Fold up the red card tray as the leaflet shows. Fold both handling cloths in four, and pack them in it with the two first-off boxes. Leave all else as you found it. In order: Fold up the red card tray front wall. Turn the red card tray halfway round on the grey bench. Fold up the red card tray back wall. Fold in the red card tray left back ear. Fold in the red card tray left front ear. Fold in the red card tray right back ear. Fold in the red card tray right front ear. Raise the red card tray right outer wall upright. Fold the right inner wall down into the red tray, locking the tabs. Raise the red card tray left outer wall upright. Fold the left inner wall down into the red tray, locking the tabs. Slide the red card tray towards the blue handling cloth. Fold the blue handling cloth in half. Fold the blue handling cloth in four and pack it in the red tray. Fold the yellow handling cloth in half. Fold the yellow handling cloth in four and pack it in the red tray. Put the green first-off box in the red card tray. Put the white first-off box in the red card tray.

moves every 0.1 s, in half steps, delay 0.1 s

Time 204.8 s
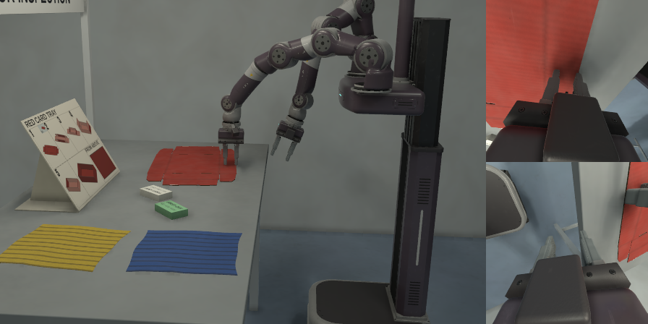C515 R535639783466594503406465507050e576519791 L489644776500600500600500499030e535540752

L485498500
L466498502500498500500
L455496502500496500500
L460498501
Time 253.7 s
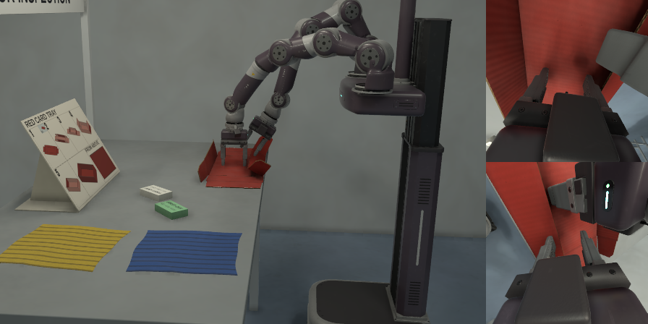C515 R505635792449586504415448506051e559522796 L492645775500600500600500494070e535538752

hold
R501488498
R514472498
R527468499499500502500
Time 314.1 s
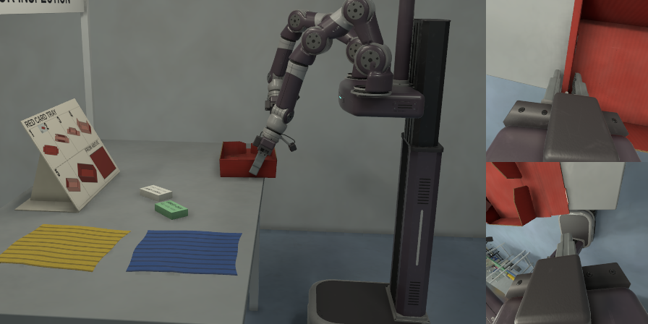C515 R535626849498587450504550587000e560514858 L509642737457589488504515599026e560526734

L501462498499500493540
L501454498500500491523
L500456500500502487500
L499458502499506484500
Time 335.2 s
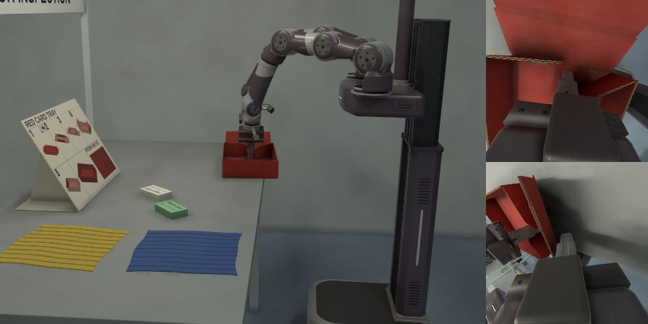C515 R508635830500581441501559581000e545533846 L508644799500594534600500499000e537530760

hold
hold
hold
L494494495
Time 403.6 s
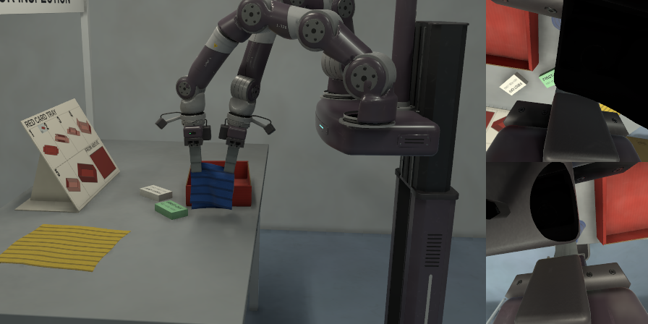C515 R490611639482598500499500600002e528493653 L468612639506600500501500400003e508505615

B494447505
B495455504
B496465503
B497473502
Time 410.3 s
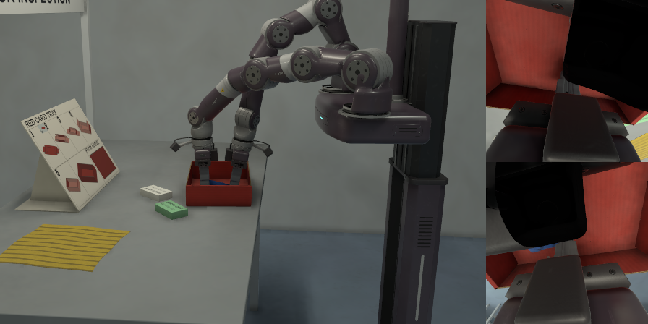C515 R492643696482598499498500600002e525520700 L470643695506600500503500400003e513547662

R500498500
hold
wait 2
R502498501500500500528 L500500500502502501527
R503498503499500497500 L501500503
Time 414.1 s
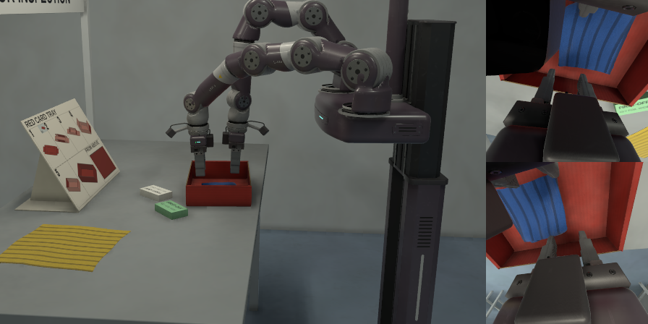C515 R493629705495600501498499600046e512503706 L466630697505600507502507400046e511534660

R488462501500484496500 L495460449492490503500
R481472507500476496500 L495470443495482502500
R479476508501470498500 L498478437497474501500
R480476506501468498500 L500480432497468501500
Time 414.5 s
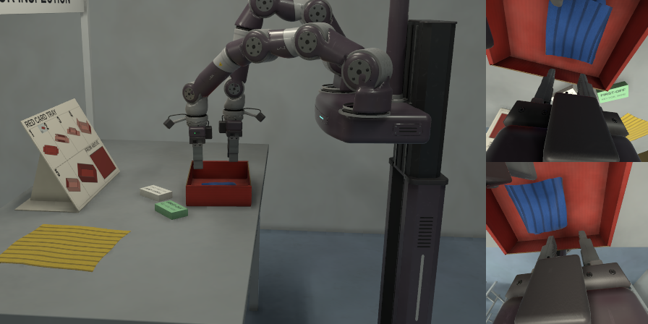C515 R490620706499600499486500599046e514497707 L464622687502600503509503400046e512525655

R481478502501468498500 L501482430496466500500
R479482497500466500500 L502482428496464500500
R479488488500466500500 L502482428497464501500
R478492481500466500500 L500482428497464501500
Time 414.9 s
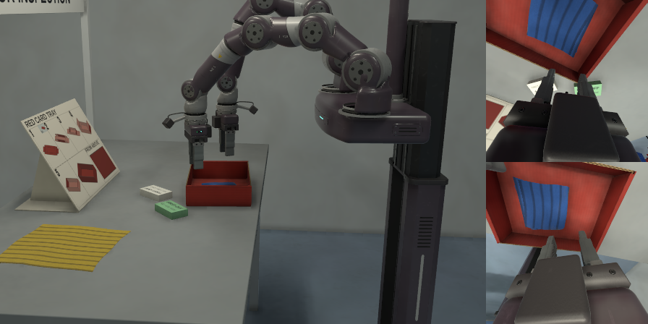C515 R485616706500600499462501593046e515495708 L464618672501600502534501406046e512516648

R478494477502464501500 L499484434497464501500
R480494476502464501500 L498488446497464501500
R480494476500466500500 L497490453498462499500
R479494477500466500500 L497492459498464499500
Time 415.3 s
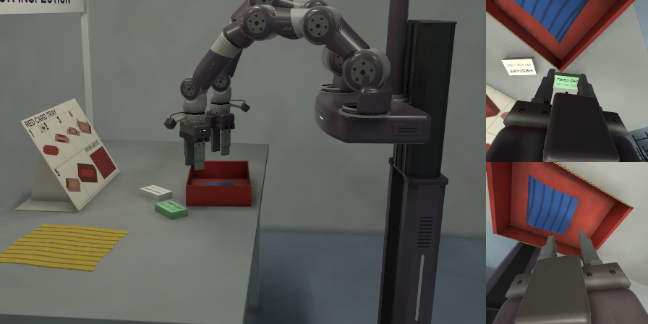C515 R480615702500600500439500579046e514496705 L464615659499600501558501418046e512510640

R478494477499464502500 L496494461498464499500
R480494476499464502500 L496494461500464500500
R479494477500468500500 L498494462500464500500
R479494477500468500500 L498492462500464500500
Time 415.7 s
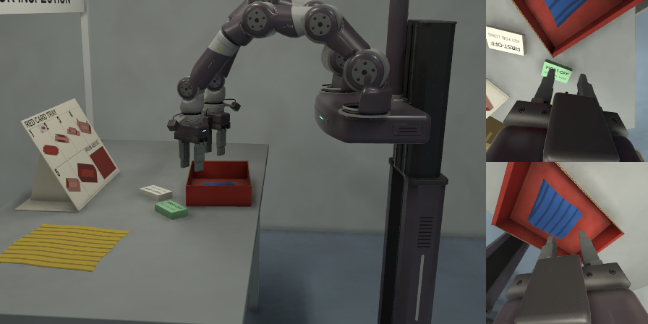C515 R476614697500600500421500561046e513497702 L463614650500600500577500437046e511508636

R483494479500468500500 L496494465500468500500
R483494479500468500500 L498494466500468500500
R482494481499470502500 L497494468500470500500
R484496482499472502500 L497494468500470500500
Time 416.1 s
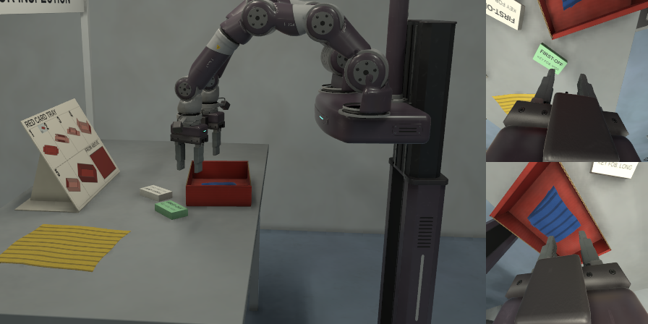C515 R471613692500600500408500540046e511499699 L462613643500600500591500458046e510507631

R484494482500474500500 L498494471498472499500
R486494483500476500500 L499494473498474499500
R487496485500476500500 L498494475500476500500
R489496486500478500500 L498494475500478500500
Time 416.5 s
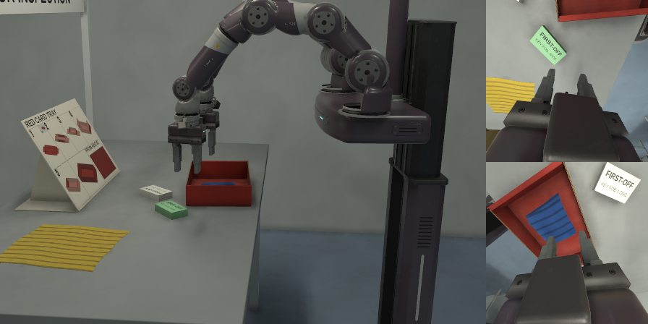C515 R467612689500600500402500521046e510500697 L461612636500600500598500479046e510506628

R492496490500484500500 L499496482499484502500
L501496492499492502500
R500498500 L503498499
hold
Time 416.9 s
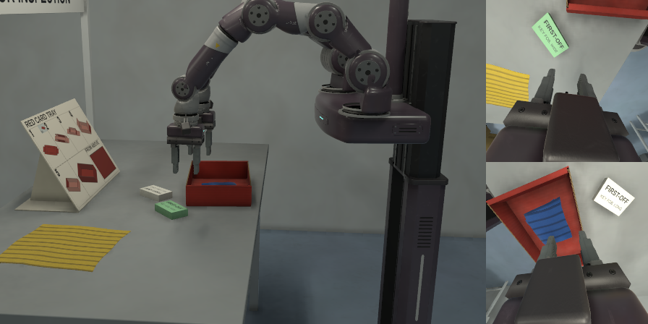C515 R465612686501600500400500509046e510501696 L460612633500600500600500490046e510505625

hold
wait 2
R504498502 L502498501
Le480490504
Le480490504
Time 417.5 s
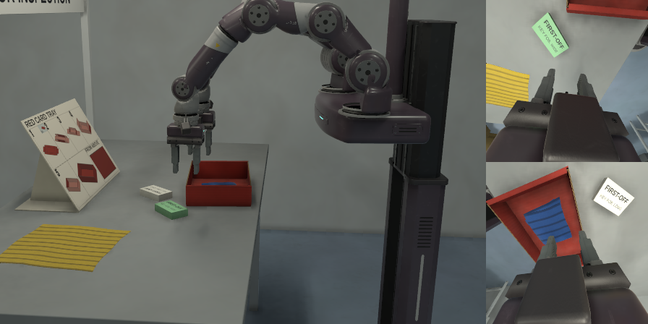C515 R465612687500600500400500510046e510501696 L460612633500600500600500490046e510505625

Le480490504
Le480490504
hold
L502498501
hold
B503504499
B509511498
L499500497 B516518497
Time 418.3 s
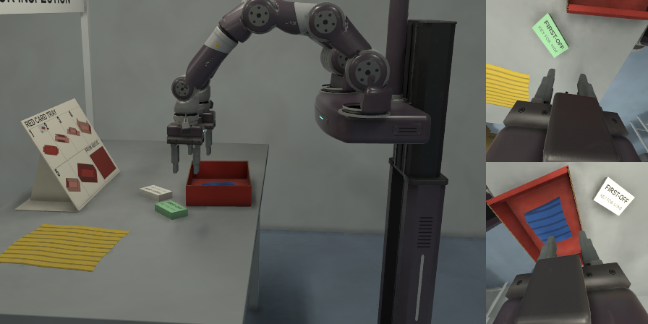C515 R465612687500600500400500510046e509501695 L460611633499600500600500490046e510505625

R496500494500500500500 B522525497
B528532496
B533538494
B537543493
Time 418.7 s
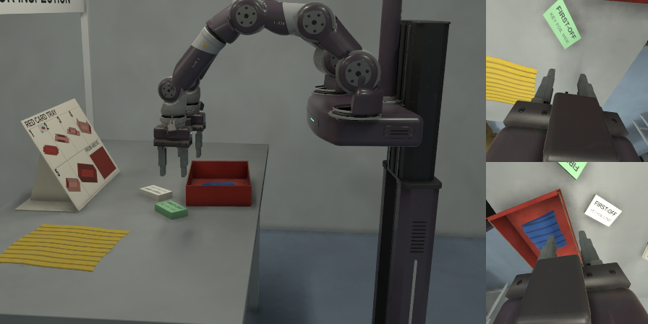C515 R456612678500600500401500511046e501501686 L451612624500600500599500489046e500506616

B540546493
B544550493
B546552493
B546553492
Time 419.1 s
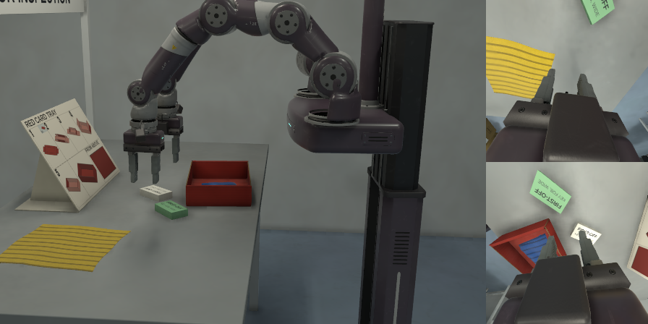C515 R440612661500600500401500513046e484501669 L433611607499600500599501487046e482506598

B546552492
B545551492
B542548493
B539545493
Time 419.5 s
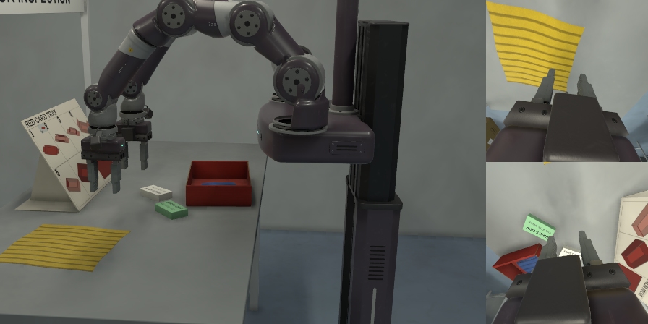C515 R420612642500600500401500515046e465501649 L412612588500600500599500485046e461505578

B535540494
B530535495
B525528496
B519521497
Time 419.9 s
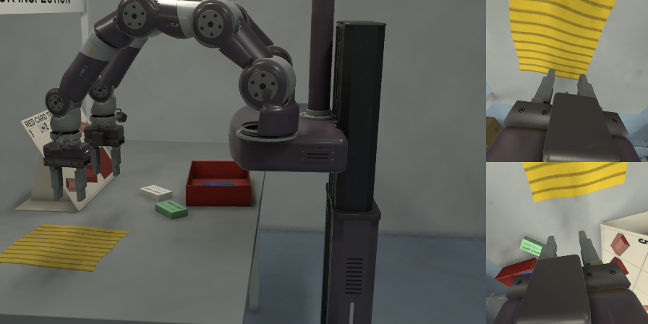C515 R404612627500600500401500517046e450501633 L395612574500600500599500483046e445505563

B512514498
B505507499
hold
hold
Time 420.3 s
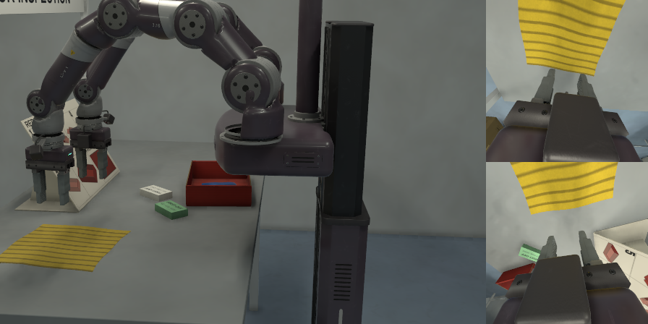C515 R398612622500600500402500518046e444501628 L389612568500600500598500482046e438505558

hold
hold
hold
hold
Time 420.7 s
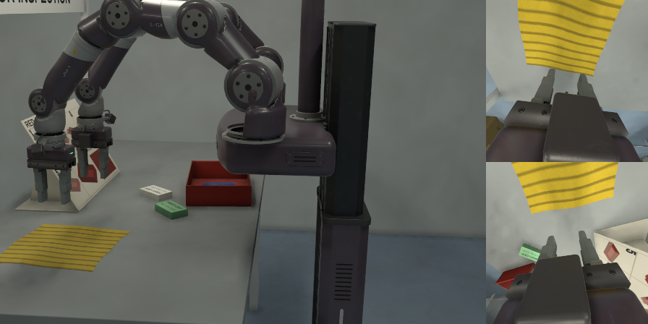C515 R399612622500600500402500518046e444501628 L389612569500600500598500482046e438505558

hold
hold
hold
R498514495 L499514493
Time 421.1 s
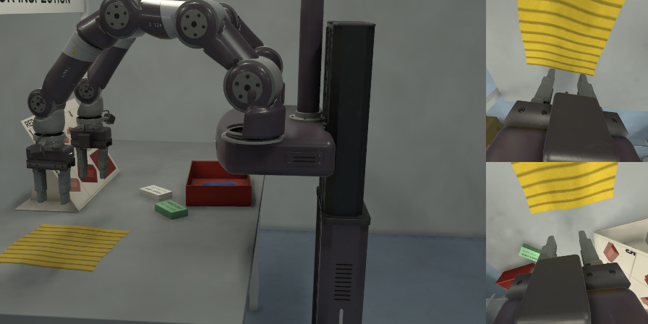C515 R399612622500600500402500518046e444501628 L389612569500600500598500482046e438505558

R494532489 L495532487
R490544484 L491544481
R489550482 L490550478
R489554482 L490554478
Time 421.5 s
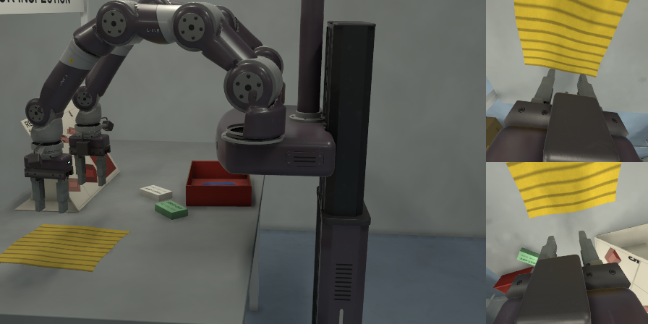C515 R397618620501600500402501518046e441506626 L388618566500600500598500482046e436510556

R489556480 L490556478500498500500
R489556480499498502500 L490556478
R489558482 L492558479
R491556485 L495556482
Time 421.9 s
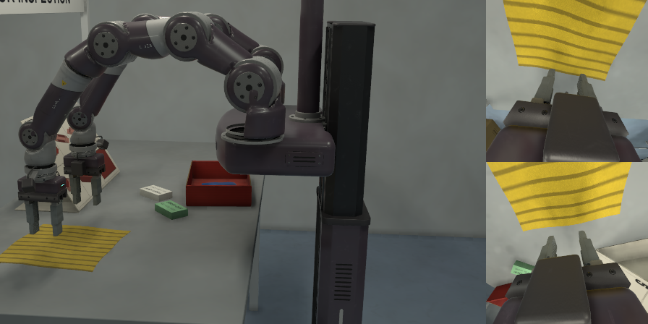C515 R394630616500600500401500517046e437518623 L385630562501600500599499483046e432521554

R496552489 L497552488
R498546495 L498548495
R500538500 L501540498
R502524501 L502524501
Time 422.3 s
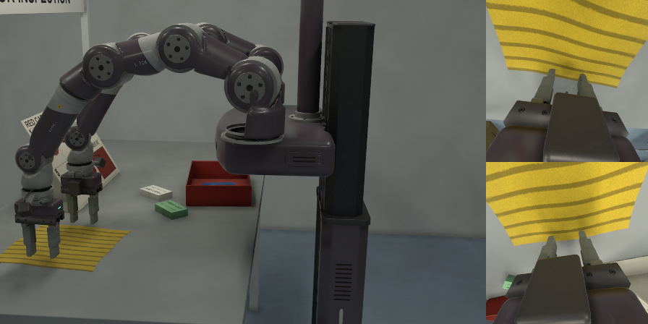C515 R393642613500600500401500517046e435529622 L384642559501600500599499483046e429531553

hold
L502498501
hold
hold
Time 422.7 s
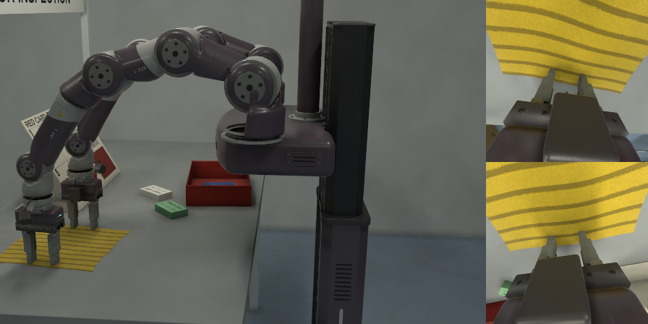C515 R393645613500600500401500517046e435532622 L384645559500600500599500483046e429535553

R502500501 L502500501
R502502501 L502504501
R502502501
hold
hold
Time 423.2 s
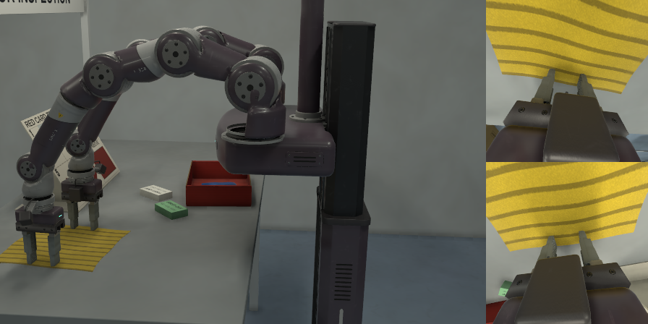C515 R393645613500600500401500517046e435532622 L384645559500600500599500483046e429535553

R502502501500500500497 L503502499500500500497
hold
R502502501500500500497 L502502501502500501497
R502502501501500498497
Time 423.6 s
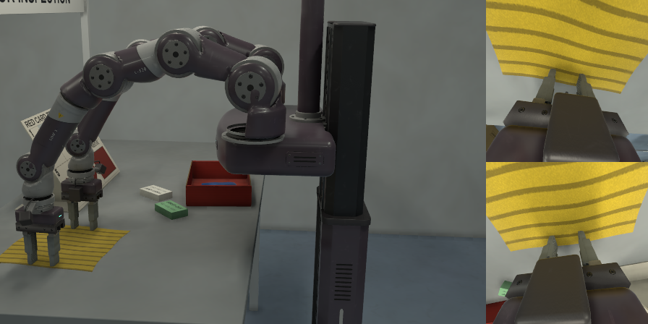C515 R393645614500600500401500517042e435532622 L384645559500600500599500483041e429535553

R502502501501500498497 L503502499500500500497
R504502500500500500497
R504502500500500500497 L502502501500500500497
R504502500500500500497
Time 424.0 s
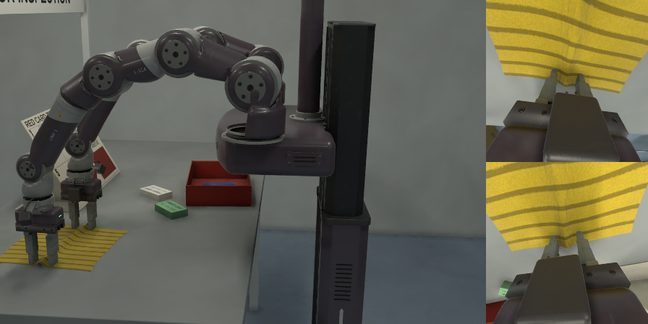C515 R393645614500600500401500517036e435533622 L384645559500600500599500483035e429535553

R504502502500500500497 L503502499500500500497
R504502502500500500497
R502502501500500500497 L502502501500500500497
R503502499500500500497
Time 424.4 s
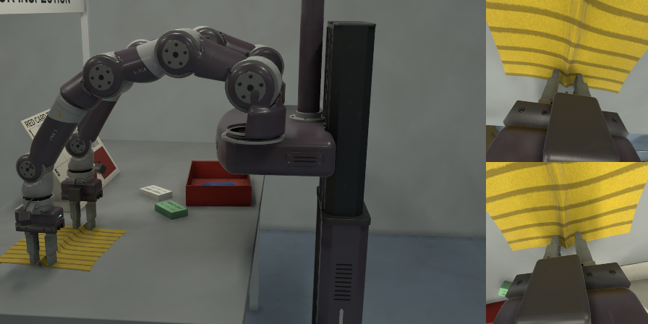C515 R393645614500600500401500517030e435532622 L384646559500600500599500483029e429535553

R504502500501500498497 L503502499500500500497
R504502502501500498497
R502502501500500500497 L503502499500500500497
R504502502500500500497
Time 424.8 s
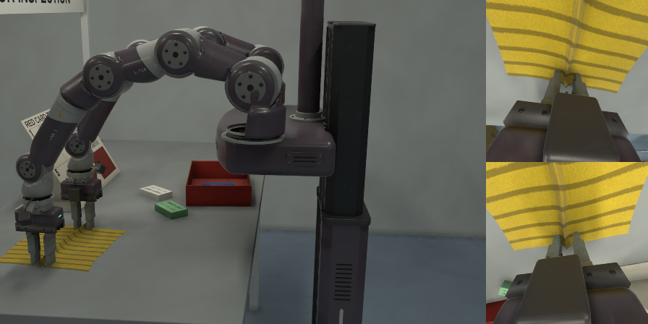C515 R393645614500600500401500517024e435533622 L384646559500600500599500483023e429535553

R504502500500500500497 L504502500500500500497
R504502502500500500497
R504502502500500500497 L502502501500500500497
R504502502500500500497
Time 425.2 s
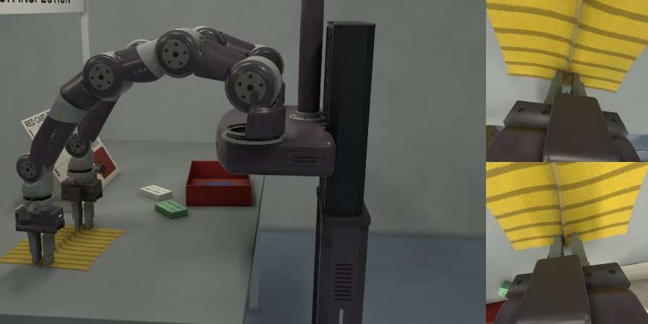C515 R393645614500600500401500517018e435532622 L384646559500600500599500483017e429535553

R502502501500500500497 L503502499500500500497
R502502501501500498497
R502502501501500498497 L503502499500500500497
R504502500500500500497
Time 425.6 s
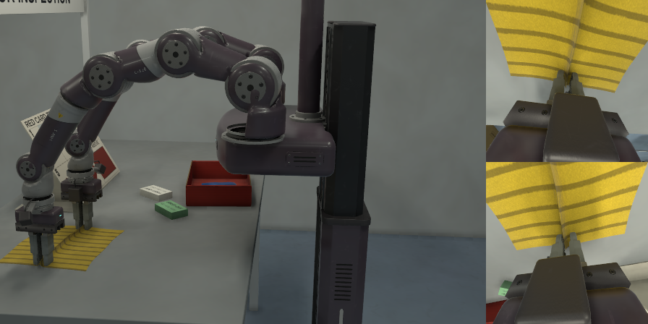C515 R393645614500600500401500517012e435533622 L384646559500600500599500483012e429535553

R504502500500500500497 L504502500500500500497
R504502500500500500497
L502502501500500500497
R504502502500500500497
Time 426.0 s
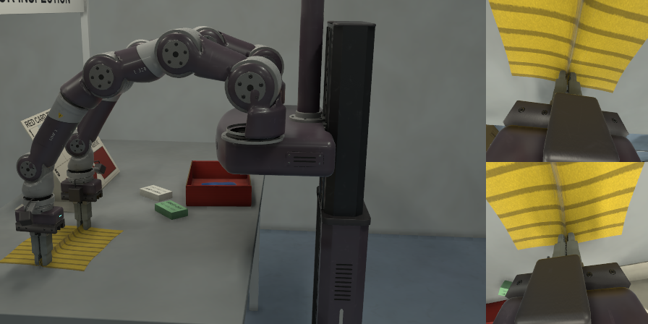C515 R393645613500600500401500517006e435533622 L384646559500600500599500483002e429535553

hold
R502502501
L503502499500500500497
hold
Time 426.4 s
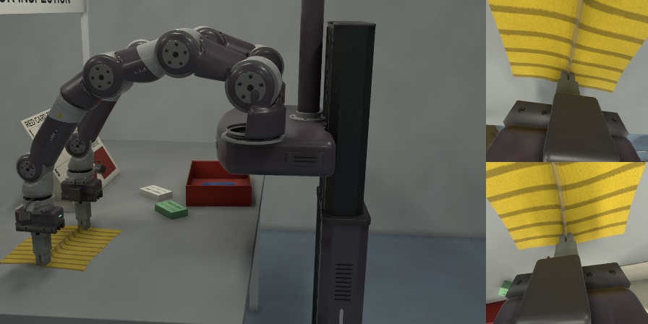C515 R393645613500600500401500517002e435533622 L384646559500600500599500483002e429535553

hold
L502502501500500500506
hold
hold
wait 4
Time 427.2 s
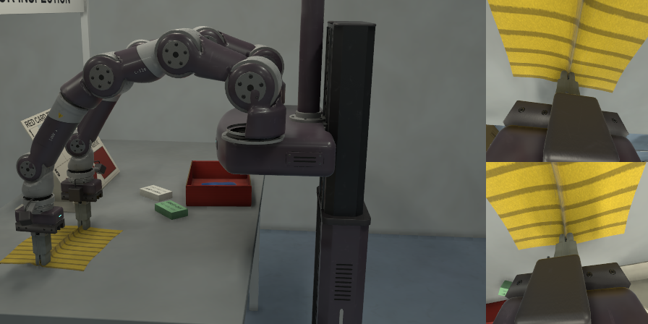C515 R393645613500600500401500517002e435533622 L384646559500600500599500483002e429535553

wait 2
R502490501 L503490499
R502478501 L504478500
R502468501 L502468501
R504464500 L502462501
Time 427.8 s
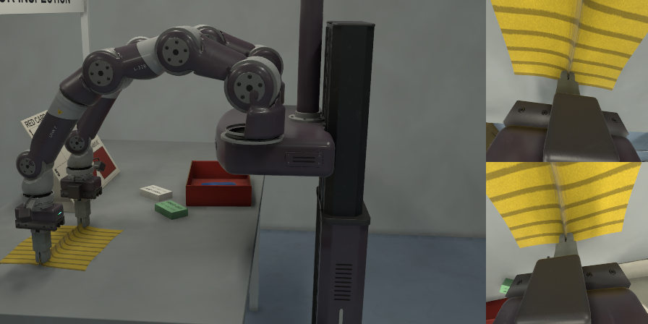C515 R393643614500600500401500517002e435531622 L384643559500600500599500483002e429533553

R504460500 L504458500
R502458501 L504458500
R500456500 L502456501
R502456501 L502456501
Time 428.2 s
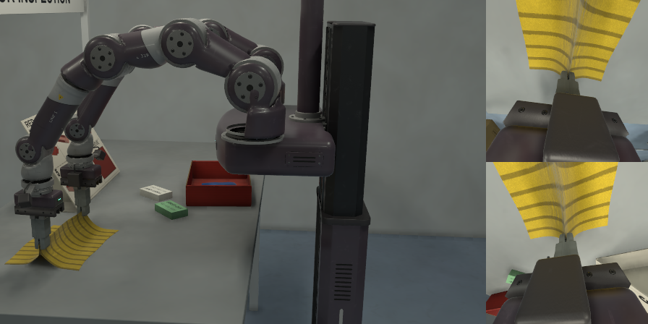C515 R393634614500600500401500517002e436523622 L384635559500600500599500483002e430526553

R502454501 L500454500
R502454501 L503454499
R502456501 L503454499
R504458502 L502458501
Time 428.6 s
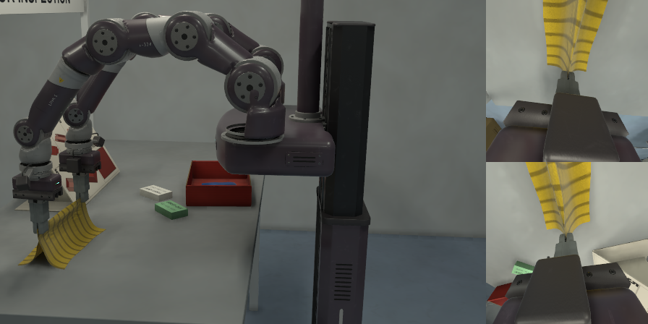C515 R393625614500600500401500517002e438516622 L384625559500600500599500483002e432518552

R502460501 L500460500
R502464501 L502462501
R503468499 L502466501
R503472499 L503472499
